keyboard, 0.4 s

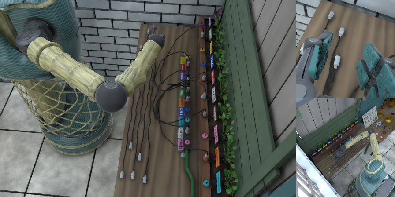R 52 1108 1188, 5 62 78, 100 1 -8, 50. Base. Camera 1246, 0 82 57, 100 0 0

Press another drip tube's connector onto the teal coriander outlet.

> a1 f46 w10 i10 l1
